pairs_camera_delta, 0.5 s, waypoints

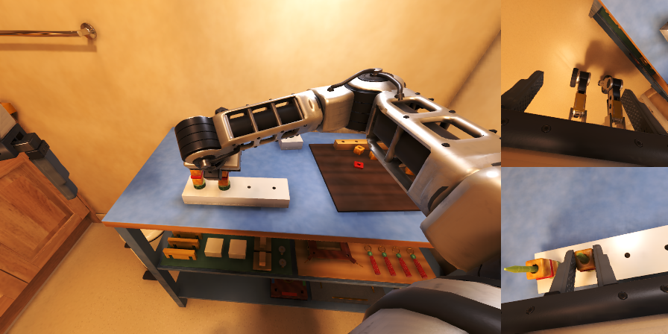R -74 0 505, 3 20 98, 100 3 -4, 25. L -310 48 253, 0 76 65, 90 -29 34, 110. Camera 1255, 0 -76 -65

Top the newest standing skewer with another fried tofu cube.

R: position x=+0 y=+1 z=+0 rotation rx=+0.0 ry=-0.1 rz=+0.0 grip=+12 | L: position x=+0 y=+0 z=+0 rotation rx=+0.0 ry=+0.1 rz=+0.1
